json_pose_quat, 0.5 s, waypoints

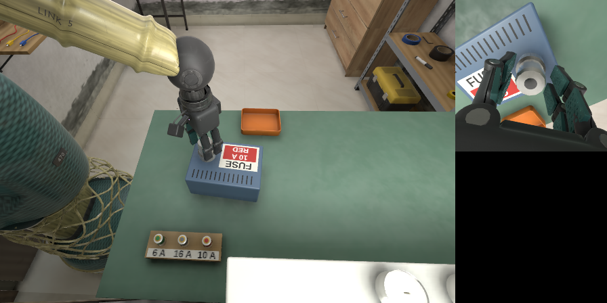R 687 -15 153, 0 0 -100, -65 76 0, 54. Camera 773 -338 599, -5 56 -83, 100 5 -3
{"arm": {"position": [0.687, -0.015, 0.153], "rotation": [0.002, -0.347, 0.938, 0.001], "gripper": 0.054}}

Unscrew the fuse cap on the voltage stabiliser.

{"arm": {"position": [0.687, -0.015, 0.154], "rotation": [0.003, -0.482, 0.876, 0.000], "gripper": 0.000}}
